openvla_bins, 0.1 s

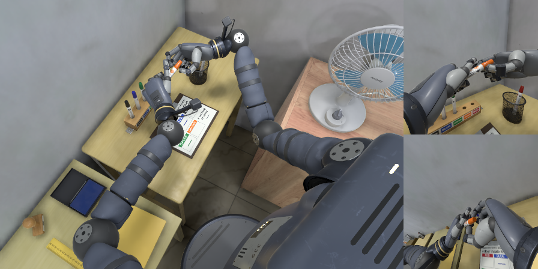R -84 -193 788, -55 81 -21, -82 -50 27, 13, tips 17 27 107, 17 67 108, 7 44 74, -10 41 65, -21 39 59. L -114 -176 844, 12 -46 88, 62 73 29, 0, tips 65 -94 82, 22 -44 67, 4 -47 63, -13 -45 56, -29 -45 53. Base. Camera 869, 4 -43 -90

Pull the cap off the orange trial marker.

128 128 128 128 128 128 35 128 128 128 128 128 128 128 128 128 128 128 128 128 128 128 128 128 128 128 128 128 0 127 127 127 128 128 128 128 128 128 128 128 128 128 128 128 128 128 128
